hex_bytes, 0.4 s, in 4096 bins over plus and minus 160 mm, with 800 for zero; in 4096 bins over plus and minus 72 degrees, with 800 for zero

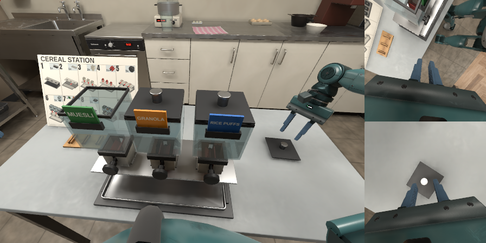R 387 397 381, -28 94 -19, -60 -1 80, 41. L -312 183 160, 16 99 4, 19 1 -98, 18. Base. Camera 484, 0 67 74, 100 0 0

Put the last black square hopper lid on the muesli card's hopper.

7F07ED859800800800A19800800800800800800D6F800800800
